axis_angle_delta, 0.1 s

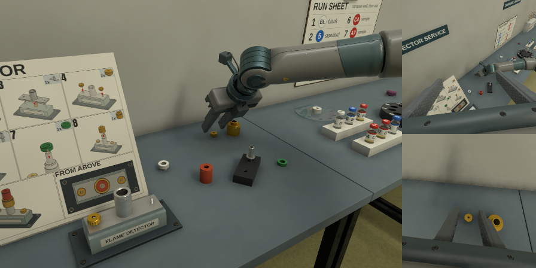R 833 -331 37, 61 -8 -79, -12 -99 0, 44. L 555 39 590, 60 -58 -55, -67 -74 5, 128. Camera 238 143 402, 72 -52 -46, -57 -82 3

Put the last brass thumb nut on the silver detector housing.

right position: 0.0 0.0 -1.4; rotation: 0.55 -0.83 -0.05 0.1
left position: 0.0 0.0 0.0
